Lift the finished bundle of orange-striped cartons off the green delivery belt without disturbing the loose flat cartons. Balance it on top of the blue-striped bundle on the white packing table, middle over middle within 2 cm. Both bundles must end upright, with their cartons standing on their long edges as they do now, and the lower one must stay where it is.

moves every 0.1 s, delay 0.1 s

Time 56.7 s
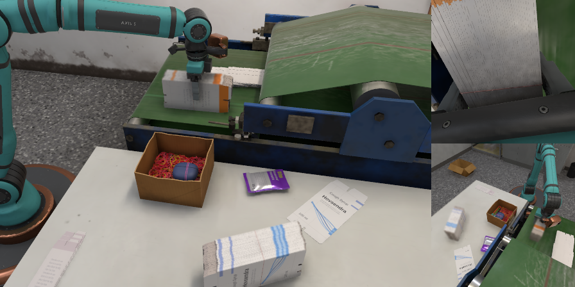C541 R484670505500600500516500599073

R499499500500500500492
hold
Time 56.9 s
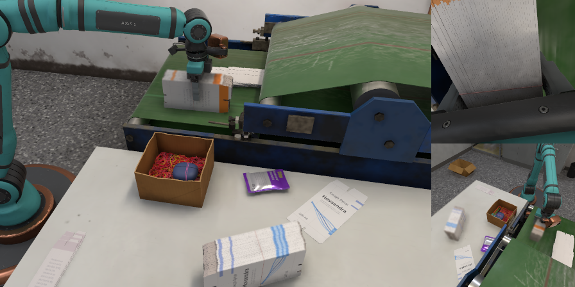C541 R484671505500600500516500599073

R499498500500500500492
R499498499500500499492
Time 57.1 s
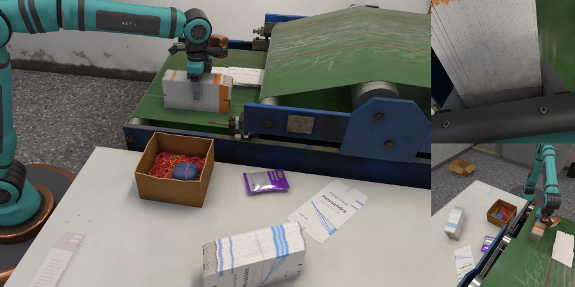C541 R484671506500600500516500599065

hold
R499498499501500499492
R499497499
R498490499
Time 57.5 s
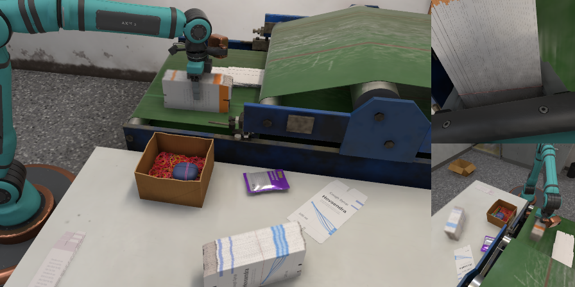C541 R484671506500600500516500599065

R497480500
R493466500500500500500
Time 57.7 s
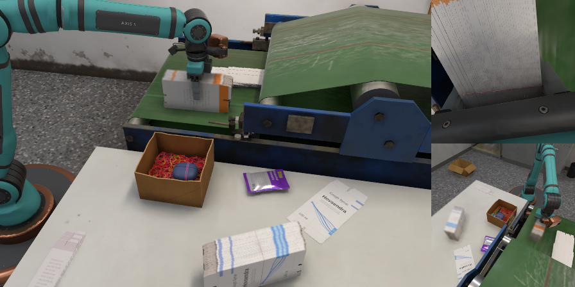C541 R484670506500600501516499599065

R487453501
R480447502
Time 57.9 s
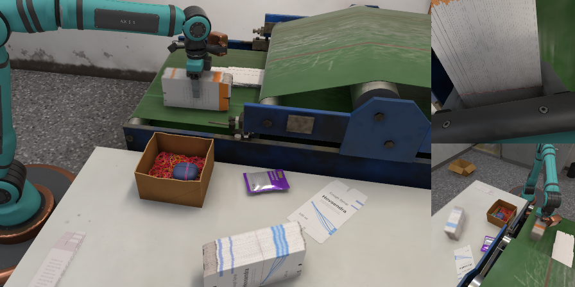C541 R483667506500600501516499599065

R476449502
R476458500
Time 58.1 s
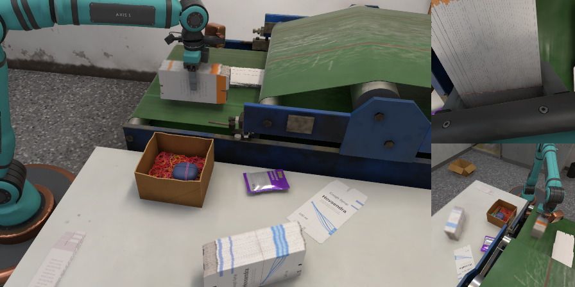C541 R480658506500600500516500599065

R480470497
R487482496
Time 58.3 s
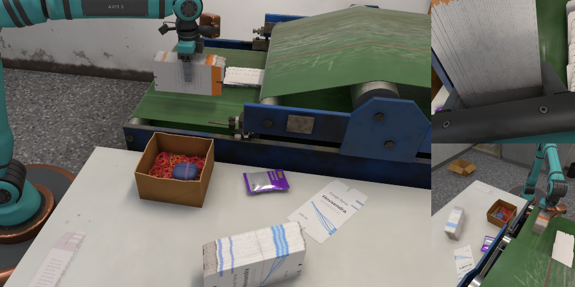C541 R477652506500600500516500599065

hold
hold
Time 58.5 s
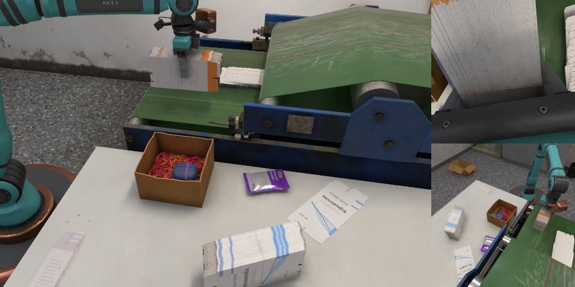C541 R474649506500600500516500599065

hold
hold
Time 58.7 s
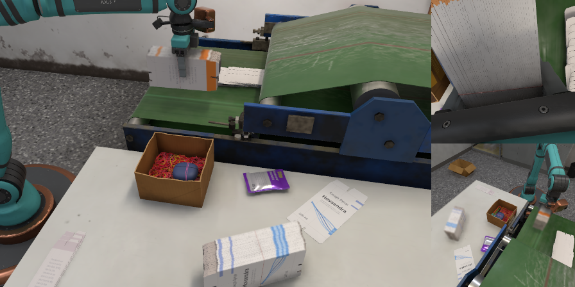C541 R474649505500600500516500599065

R494494486500499500500
R489493471500498500500
R483491451500497500500
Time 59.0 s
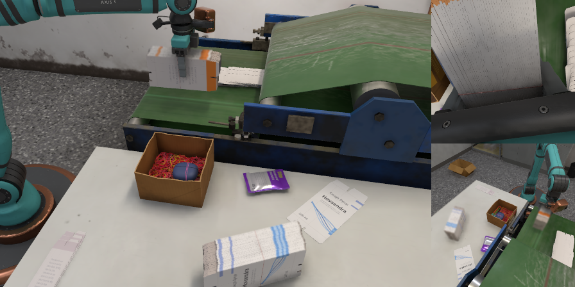C541 R473649504500600500516500599065

R479490438500496500500
R479490430500495500500
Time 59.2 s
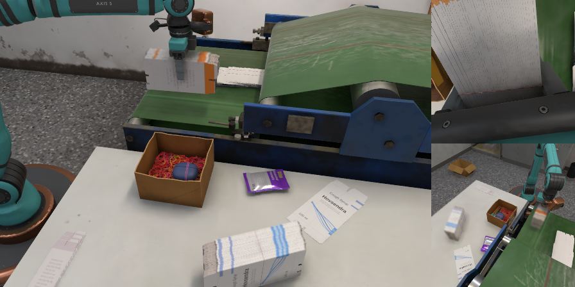C541 R472648498500600500515500599065

R482491426500495500500
R488491424500494500500
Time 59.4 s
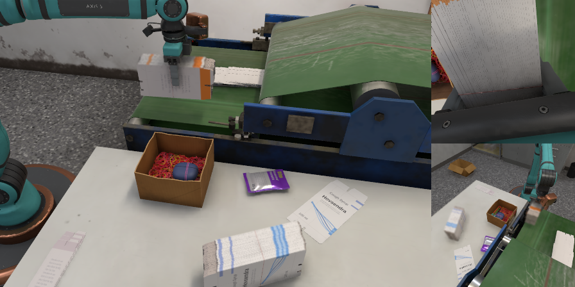C541 R468647488500600501512499599065

R494492423500494500500
R500493423499494500500
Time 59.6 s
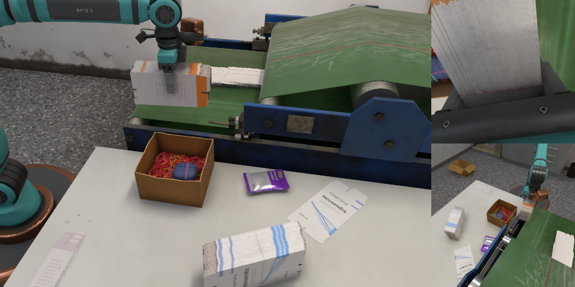C541 R466647476500600501509499600065

R506493423499494500500
R513494424499494500500
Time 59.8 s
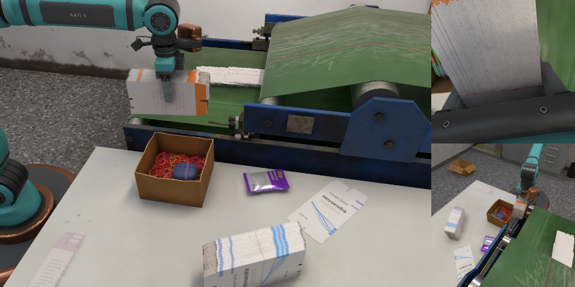C541 R466646461500600501504499600065

R519495426500494500500
R526496428500494500500
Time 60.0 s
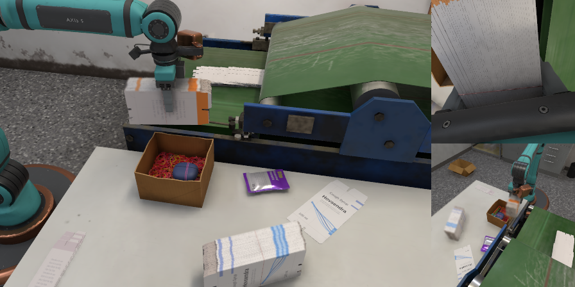C541 R468645451500600501502499600065

R531497430500494500500
R535497431499493500500
